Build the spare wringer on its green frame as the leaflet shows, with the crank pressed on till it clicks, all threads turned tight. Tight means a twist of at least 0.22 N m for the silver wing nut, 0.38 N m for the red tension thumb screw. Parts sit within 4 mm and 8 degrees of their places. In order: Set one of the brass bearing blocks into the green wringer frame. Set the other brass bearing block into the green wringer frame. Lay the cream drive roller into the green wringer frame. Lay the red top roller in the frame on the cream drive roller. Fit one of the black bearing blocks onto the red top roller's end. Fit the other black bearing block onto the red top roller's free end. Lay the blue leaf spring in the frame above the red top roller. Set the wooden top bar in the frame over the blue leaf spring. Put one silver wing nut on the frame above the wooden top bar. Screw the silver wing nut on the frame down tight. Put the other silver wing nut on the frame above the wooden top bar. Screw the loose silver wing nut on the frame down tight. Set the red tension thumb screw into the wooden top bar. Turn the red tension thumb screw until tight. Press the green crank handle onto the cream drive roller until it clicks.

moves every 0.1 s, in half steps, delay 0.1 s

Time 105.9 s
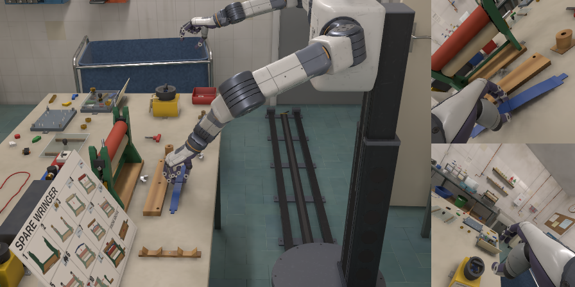C527 R470635757451587507414450512052t515513624i524580625m507580625r490540566l478539559e592594782 L465711608500600500600500493020t515472624i524437626m506437625r490460560l479460554e515612545

L498476499
L497450501
L495424502r500499499l500499499e499452484
L488406501e499440484
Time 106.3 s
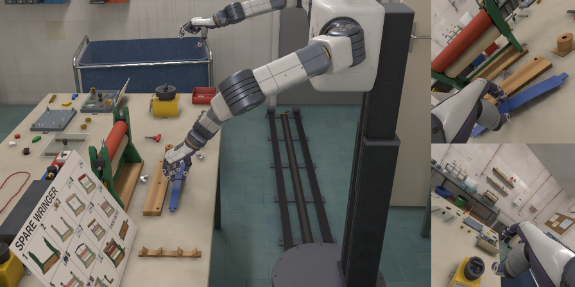C527 R470636757451587507414450512052t515513624i524580625m507580625r490540566l478539559e592594782 L465709607500600500600499494020t515472624i525437626m506437626r490459557l478459552e515610543

L482394500t503473490l500499499e502432483
Re500502500 L477388501m500513494r499499499e503428486
L473382500e506428489
Re500506500 L473382500e507428490
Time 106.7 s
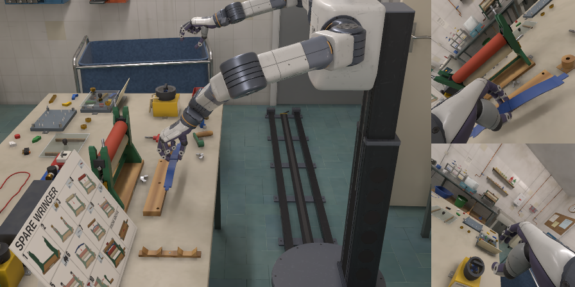C527 R470635757451587507414450512052t515513624i524580625m507580625r490540566l478539559e591594782 L462689607500600500600500494020t515472624i525437626m506437626r490458557l478458551e515596539

L474382502e511428492
L475384500e512432495
L473388500e511446497
L464388499e511446501
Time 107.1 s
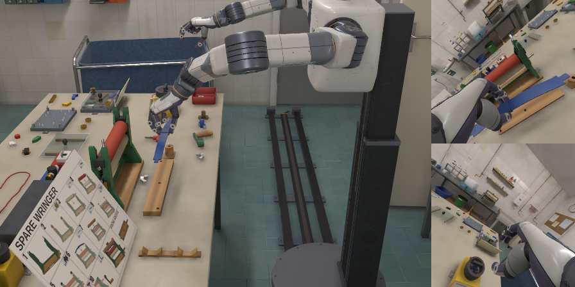C527 R470636757451587507414450512052t515513624i524580625m507580625r490540566l478539559e592595782 L456663607500600500600500493020t515472624i525437626m507437626r490458556l478458551e517582538

L439418500500498500500t504474491
L411450501
L391478502
L383494500500498500500e463516562
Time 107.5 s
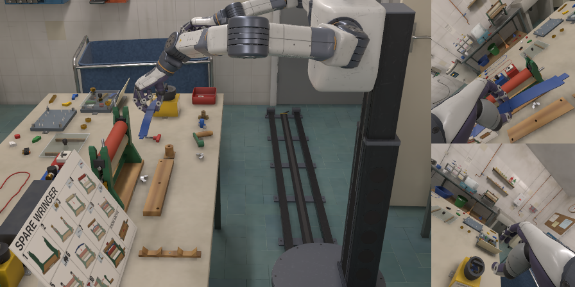C527 R471635757451587507414450512052t515513624i524580625m507580625r490540566l478539559e592595782 L444645607500600500600500494020t516472624i525437626m507437626r490458556l478458551e517575541

L386500499e461522570
L396498500e463530571
L419500500e474530559
L445500498e481522544
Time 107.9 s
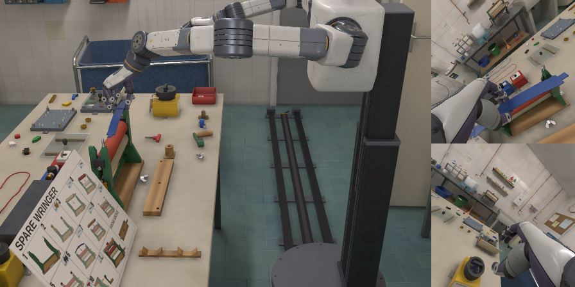C527 R470636757451587507414450512052t515513624i524580625m507580625r490540566l478539559e592595782 L421644607501600500600499495020t516472624i525437626m507437625r490458556l478458551e509580554

L471500499e490514524
Le495504509
hold
hold
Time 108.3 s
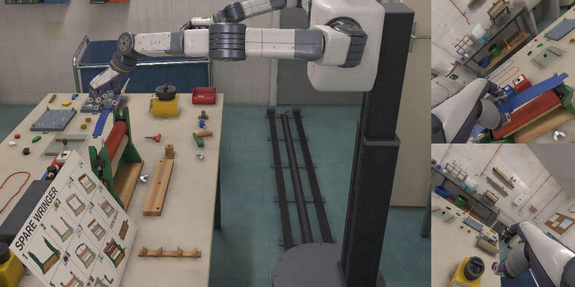C527 R470636757451587507414450512052t515513624i524580625m507580625r490540566l478539559e592594782 L413645607501600500600499495020t516472624i525437626m507437625r490458556l478458551e506583561

hold
hold
hold
L499510497498498499500
L500522496497496501500
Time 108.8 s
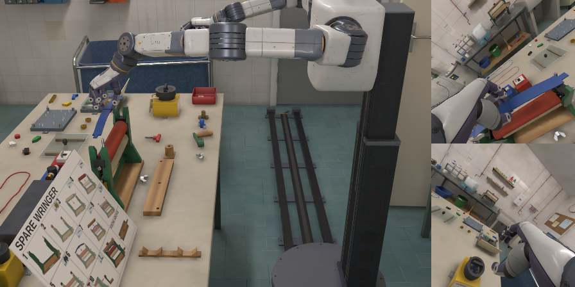C527 R470636757451587507414450512052t515513624i524580625m507580625r490540566l478539559e592594782 L413645607501600500600499495020t516472624i525437626m507437625r490458556l478458551e506583560

L499534497
L500538500
L500542500
L502540501
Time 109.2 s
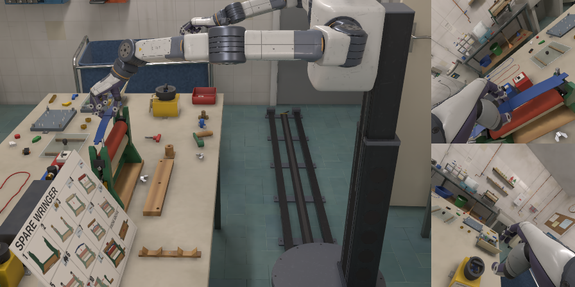C527 R470636757451587507414450512052t515513624i524580625m507580625r490540566l478539559e592594782 L413651606500600499600500497020t516472624i525437626m507437625r490458556l478458551e506586561

L502536501
L502530501e496512507
L500526500e498506508
L500522500
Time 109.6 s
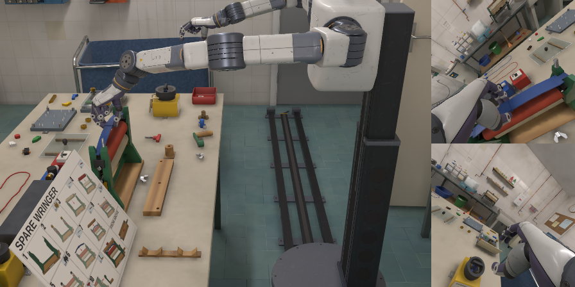C527 R470636757451587507414450512052t515513624i524580625m507580625r490540566l478539559e592594782 L413659606500600499600500497020t516472624i525437626m507437625r490458556l478458551e505590562

L500512500
L503504499
hold
Lt504473491m498512495
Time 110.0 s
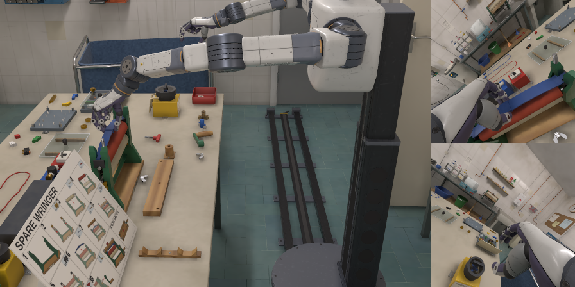C527 R470635757451587507414450512052t515513624i524580625m507580625r490540566l478539559e592595782 L413662606500600499600500497020t516472624i525437626m507437625r490458556l478458551e505591563

hold
L500502500t502486497i498508498m499506498
Lt500500499i500500501m501500500
Lt500502500i500498500m501498500
Lt500504500i500496500m501496500
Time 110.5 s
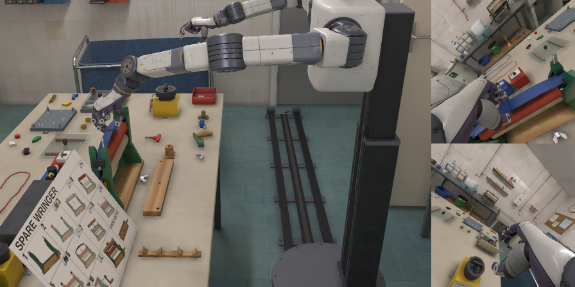C527 R470635757451587507414450512052t515513624i524580625m507580625r490540566l478539559e592595782 L413662606500600499600500497023t516474624i525436627m507436626r490458556l478458551e505591563

Lt500509500i500488499m500490500r500501502l500501501
Lt500511500i499487499m500488500r501503503l501502505
Lt499506500i499492499m499492500r500501506l500501503
Lt499501500r500501504l501501505
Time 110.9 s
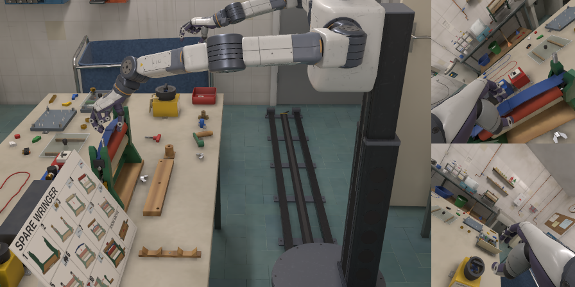C527 R470636757451587507414450512052t515513624i524580625m507580625r490540566l478539559e592595782 L413663606500600499600500497044t516483624i524424626m507425626r490460559l478460554e505591563

Lr500500503l501501504
Lr500500502
Lr500500502l500500502
Lr500500502l500500501
Lr500500502
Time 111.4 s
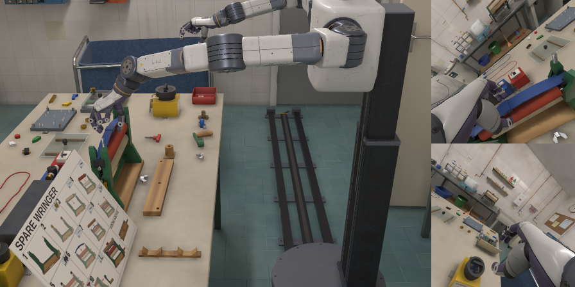C527 R470635757451587507414450512052t515513624i524580625m507580625r490540566l478539559e592595782 L413663606500600499600500497044t515483624i524423625m506424626r490460564l479461559e505591563

Lr500500502
hold
L500496500t500506500i500494500m500494499
L500476500t500510500i500490500m500490499
L507456499m500491500
L537454494
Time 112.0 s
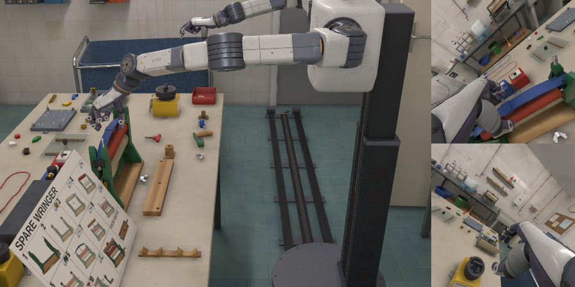C527 R470636757451587507414450512052t515513624i524580625m507580625r490540566l478539559e592595782 L413659606500600499600500497058t515490625i524416625m506416625r490460566l479461559e505590563

L574466489
L599482484502502501500e536456417
L608498484e539466421
L595528486e531488440
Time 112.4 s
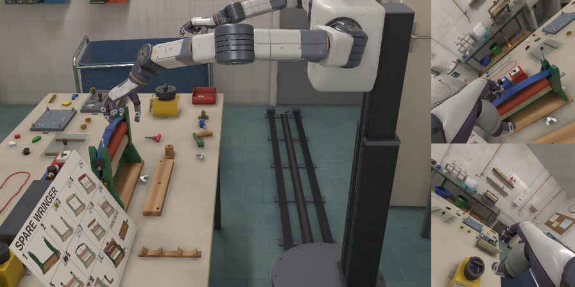C527 R470635757451587507414450512052t515513624i524580625m507580625r490540566l478539559e592595782 L426654605499600499600501496064t515493624i524414625m506413626r490460566l479461559e510582550

L577560491
L548588494
L530606498
L523614499e494556503
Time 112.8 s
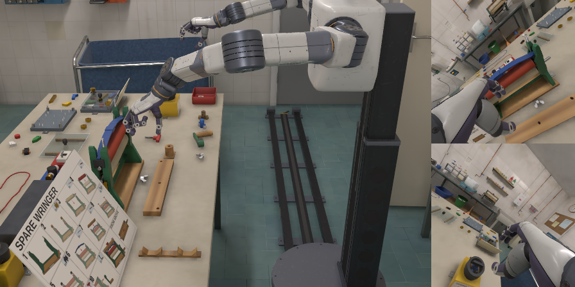C527 R470635757451587507414450512052t515513624i524580625m507580625r490540566l478539559e592594782 L443667602499600499600501496064t515493624i524414625m506413626r490460566l479461559e515584541

L522610498502502501500e491556509
L522608496
L520598497
L515576497
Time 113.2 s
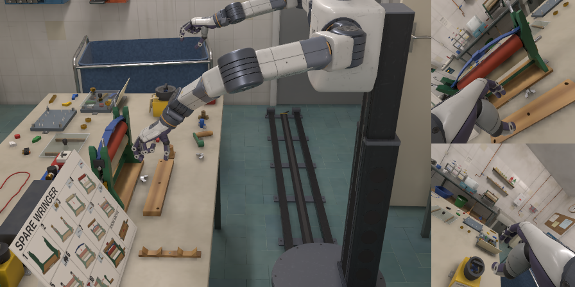C527 R470635757451587507414450512052t515513624i524580625m507580625r490540566l478539559e592595782 L447689602499600500600501495064t515493624i524414625m506413626r490460566l479461559e513596542

L510550498
L504526500
hold
hold
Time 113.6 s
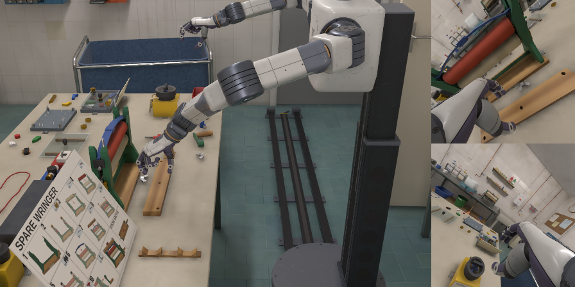C527 R470635757451587507414450512052t515513624i524580625m507580625r490540566l478539559e592595782 L449699602499600500600501495064t515493624i524414625m506413626r490460566l479461559e514604543

hold
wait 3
L501516507e496508512
L502534517e493520521
L502548522e492532528
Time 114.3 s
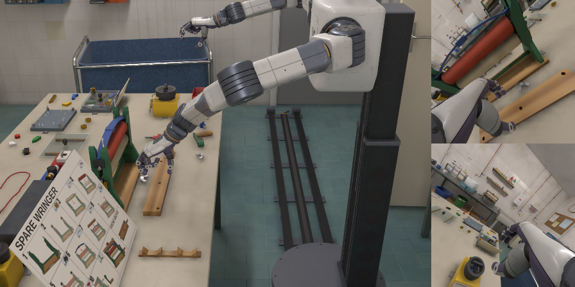C527 R470635757451587507414450512052t515513624i524580625m507580625r490540566l478539559e592595782 L449699602499600500600501495064t515493624i524414625m506413626r490460566l479461559e513605544

L501550521e492534528
L499544515
L500540509
L501532503
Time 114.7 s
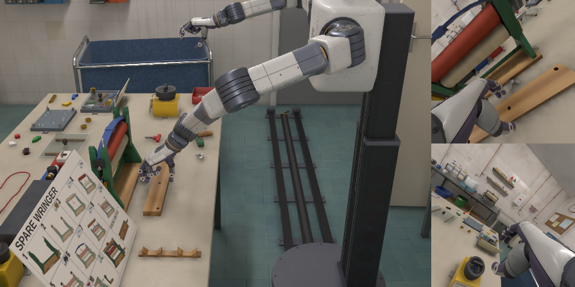C527 R470636757451587507414450512052t515513624i524580625m507580625r490540566l478539559e592595782 L449710606499600500600501495064t515493624i524414625m506413626r490460566l479461559e512611550

L504528502
L501516503
hold
hold
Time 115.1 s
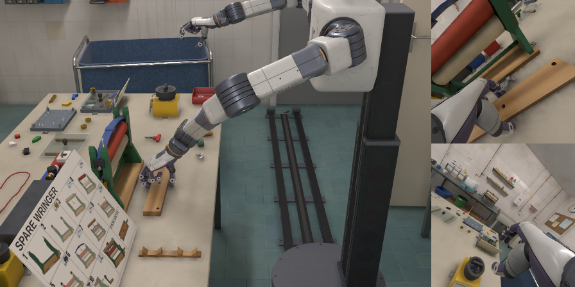C527 R470635757451587507414450512052t515513624i524580625m507580625r490540566l478539559e592595782 L449715607499600500600501495064t515493624i524414625m506413626r490460566l479461559e512616552

L501500498
hold
Lt500488500i500512500m500512500
hold
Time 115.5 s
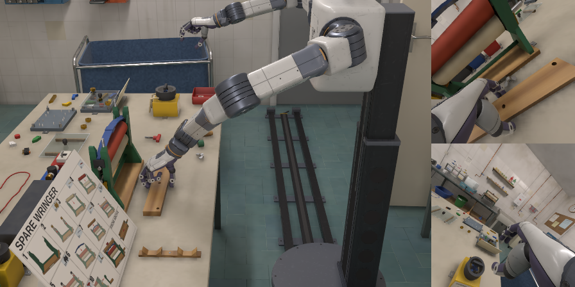C527 R470635757451587507414450512052t515513624i524580625m507580625r490540566l478539559e592595782 L449715607499600500600501495063t515492624i524414625m506414626r490460566l479461559e512616552

Lt500488500i500511500m500512500
Lt501493499i500501500m500501499r500500499
Lt502478496i499507499m500507497r500500497l500500498
Lt503465491i498513497m499513495
Li498516497m499515495r500500497l501500497
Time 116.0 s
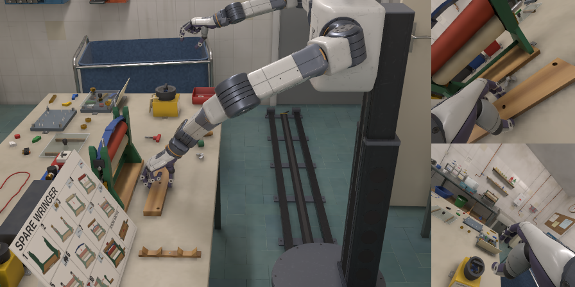C527 R470635757451587507414450512052t515513624i524580625m507580625r490540566l478539559e592595782 L449715607499600500600501495050t515486625i524421626m506421626r490460566l479461559e512616551

Lt503464490i498520496m499520495r500500497
Lr500500497l501499498
Li499520496r500500497l500499498
Lr500500497l500500498
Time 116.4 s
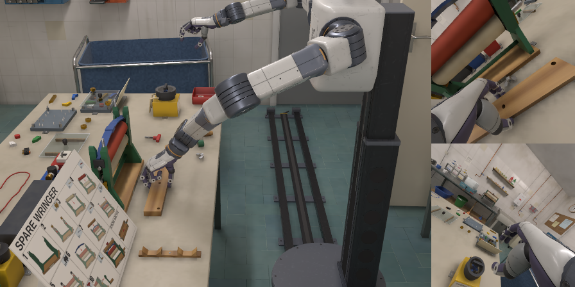C527 R470635757451587507414450512052t515513624i524580625m507580625r490540566l478539559e592595782 L449715607499600500600501495047t515484625i523421625m506422625r490460561l479460555e512616551

L499496502m500518494l500500498
L499476502r500499498l500499498
L497450501e495460488
L494422499
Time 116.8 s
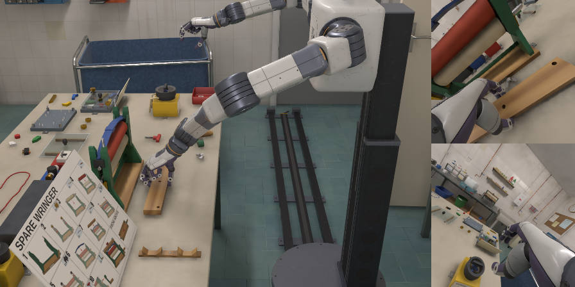C527 R470636757451587507414450512052t515513624i524580625m507580625r490540566l478539559e592595782 L449714607499600500600501495047t515485625i524422625m506422625r490460558l479460553e512615551

L493408501t502463489r500499499l500499499
L488392501
L484388501e500428482
Re500498500 L482384500r499499499l500500499e503424486
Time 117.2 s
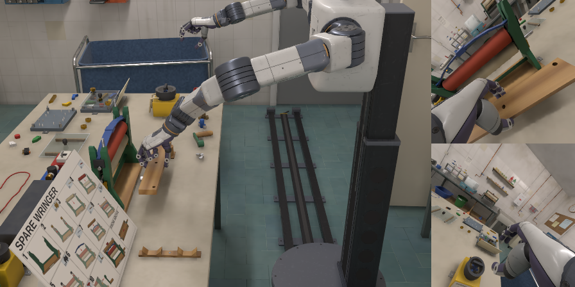C527 R470635757451587507414450512052t515513624i524580625m507580625r490540566l478539559e592595782 L447693607499600500600501495047t515485625i524422625m506422625r490459557l478458551e512603547

L482382500e507424486
L482378500e508430489
L484384501e508440493
L481382501e509442496
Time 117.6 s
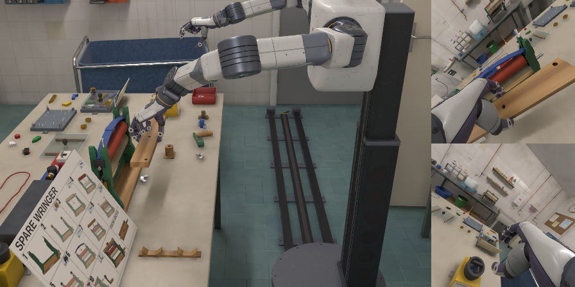C527 R470635757451587507414450512052t515513624i524580625m507580625r490540566l478539559e592594782 L444669607499600500600501495047t514484625i524422625m506422625r490458556l478458551e513588544

L475390500e509446500
L445418501e496466521
L414452500e477496544
L394482501499500497500e468516562
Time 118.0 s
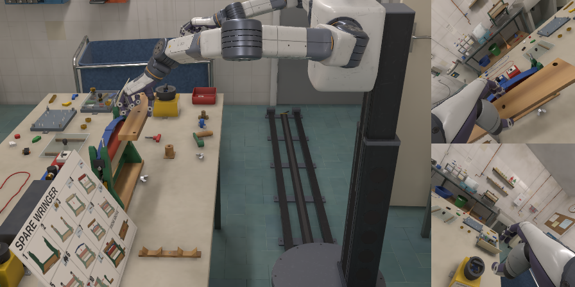C527 R470635757451587507414450512052t515513624i524580625m507580625r490540566l478539559e591595782 L437650607499600500600501495047t514484625i524422625m506422625r490458556l478458551e514578544

L394496501e466528570
L418502502e472528562
L445500501e480522546
L474498498
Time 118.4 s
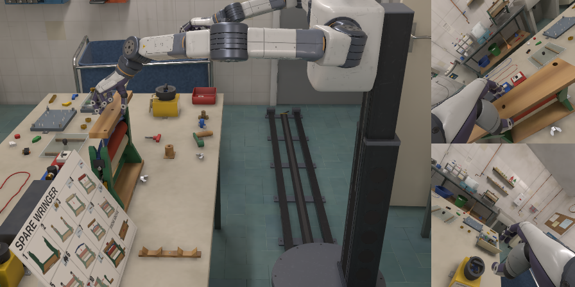C527 R470636757451587507414451512052t515513624i524580625m507580625r490540566l478539559e592595782 L416648607501600500600499495047t514484625i524422625m506422625r490458556l478458551e508582557

L492498498
hold
Lt504463489m499518495r500499500
hold
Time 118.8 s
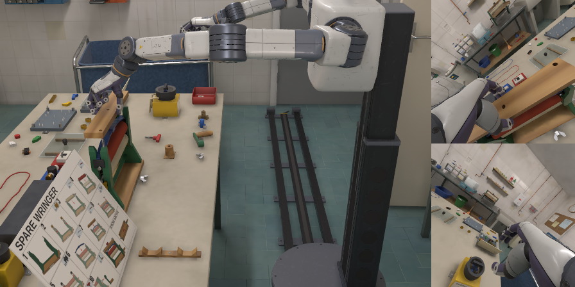C527 R470635757451587507414450512052t515513624i524580625m507580625r490540566l478539559e592594782 L414648607500600500600500495047t514484625i524422625m506422625r490458556l478458551e506584560

hold
hold
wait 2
L500506500501498498500
L499512497
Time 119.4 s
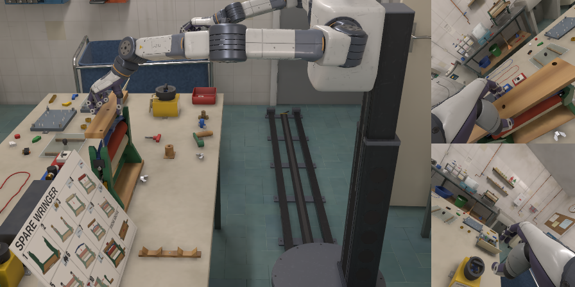C527 R470635757451587507414450512052t515513624i524580625m507580625r490540566l478539559e592594782 L414648607500600500600500495047t515484625i524422625m506422625r490457556l478458551e506584560

L498514499501500498500
L500512500
L502508501
hold
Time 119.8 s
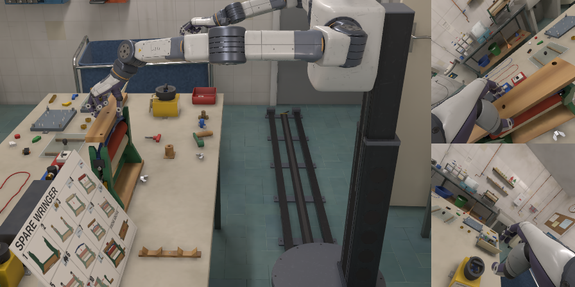C527 R470636757451587507414450512052t515513624i524580625m507580625r490540566l478539559e592594782 L413651606501600500600499496047t515484625i524422625m506422625r490457556l478458551e506586561

hold
hold
hold
hold
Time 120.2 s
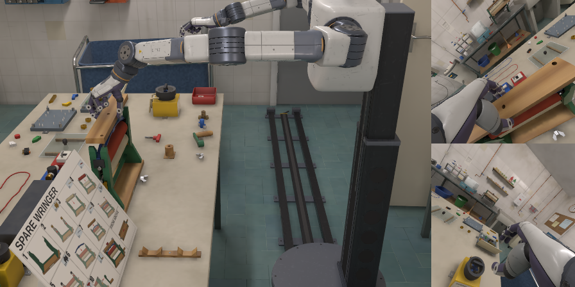C527 R470636757451587507414450512052t515513624i524580625m507580625r490540566l478539559e592594782 L414651606501600500600499496047t515484625i524422625m506422625r490457556l478458551e506586561

hold
hold
L500508500
L500520500
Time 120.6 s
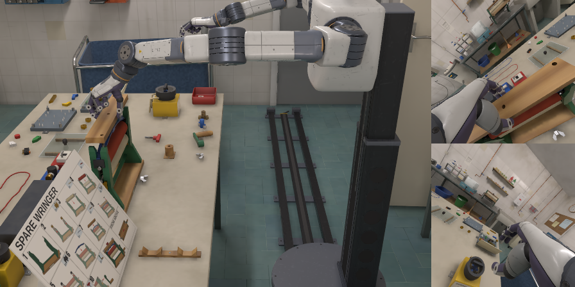C527 R470636757451587507414450512052t515513624i524580625m507580625r490540566l478539559e592594782 L414651606501600500600499496047t515484625i524422625m506422625r490457556l478458551e506586561

L500526500
L500524500
L502514501
hold
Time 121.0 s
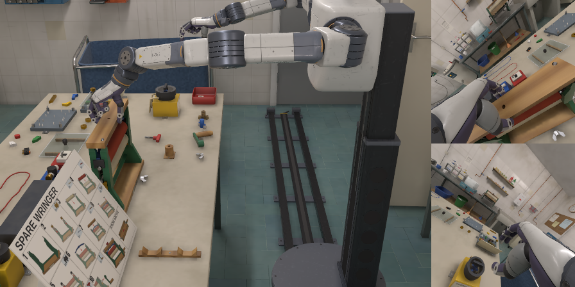C527 R470635757451587507414450512052t515513624i524580625m507580625r490540566l478539559e592594782 L414656606501600500600499496047t515484625i524422625m506422625r490457556l478458551e506588561

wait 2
L498502499t503472493i499514498m500514497
Lt501490499i499505500m500505499
L500502500t500501500i500499500m500499500
Lt500503500i500497500m500497500
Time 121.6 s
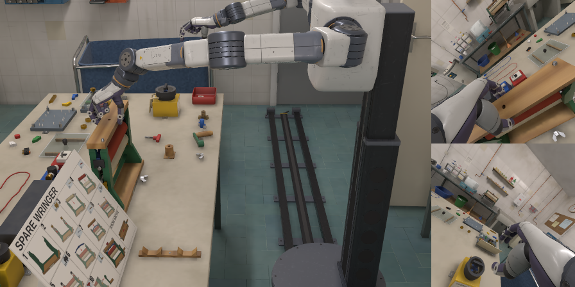C527 R470635757451587507414450512052t515513624i524580625m507580625r490540566l478539559e592594782 L414656606501600500600499496048t515485625i524422625m506422625r490457556l478458551e506589561

Lt500504500i500495500m500495500
Lt500512499i500488500m500488500r500501502l501502504
Lt500509500i500492500m500492500r500502506l500501503
Lt500504500i500497500m500497500r500501504l501502506
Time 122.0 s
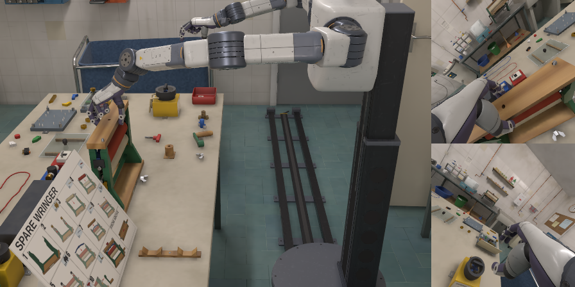C527 R470636757451587507414450512052t515513624i524580625m507580625r490540566l478539559e592594782 L414657606501600500600499496057t515489625i524417625m506417625r490457556l478458551e506589561

Ll500501503
Lr500500502l500500503
Lt500499500l500500502
Lr500500502
L500496500r500500502l501500502
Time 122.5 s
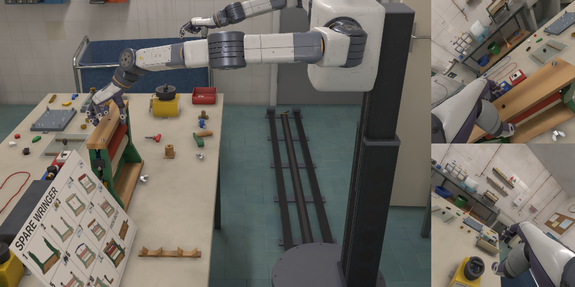C527 R470635757451587507414450512052t515513624i524580625m507580625r490540566l478539559e592594782 L414657606501600500600499496069t515495625i524411626m506412626r490459563l478460558e506589561

L500480500r500500502
L500462500r500500502l501500501
L500456500
L501462498r500501501e504476497
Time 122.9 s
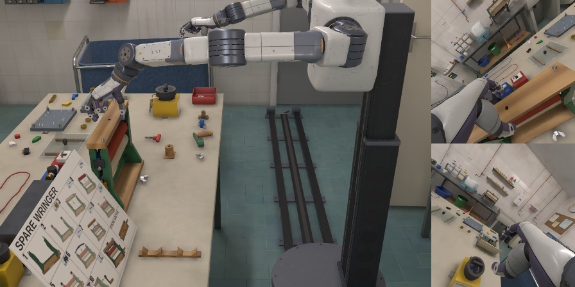C527 R470635757451587507414450512052t515513624i524580625m507580625r490540566l478539559e592594782 L414651607501600500600499496068t515495625i524411626m506412626r490459565l479461559e506587561

L500478500r500501501
L500492500
hold
L498500499
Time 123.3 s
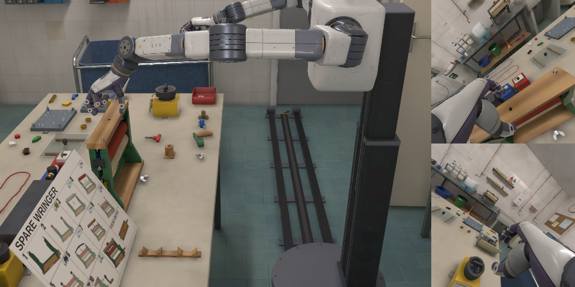C527 R470635757451587507414450512052t515513624i524580625m507580625r490540566l478539559e592594782 L414648606501600500600499496068t515495625i524411626m506412626r490460566l479461559e506584560

hold
hold
Li500499500m500501500
Lt500504500i498495500m499513496
Lt500510500i495489500m499535480
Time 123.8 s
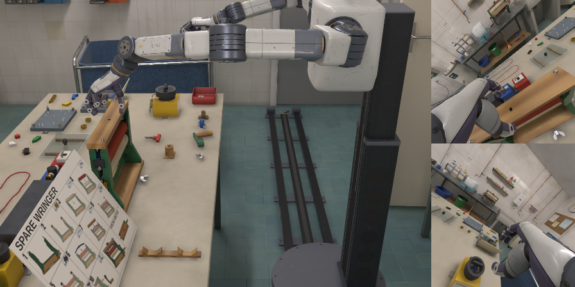C527 R470635757451587507414450512052t515513624i524580625m507580625r490540566l478539559e592594782 L414647606501600500600499496068t515495625i524411626m506412626r490460566l479461559e506584560

Lt500514499i493486499m499539462
Lt500513498i494489498m500528459
Li498494498m501510474
Li498498499m501503490
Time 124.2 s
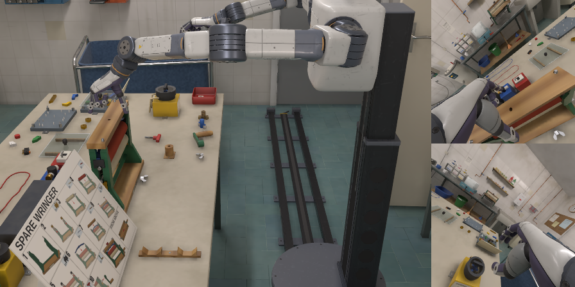C527 R470635757451587507414450512052t515513624i524580625m507580625r490540566l478539559e592594782 L414648606501600500600499496069t515509624i517396624m505454589r490460566l479461559e506584560

Lm501501494
Lm500500495
hold
Lm500500499
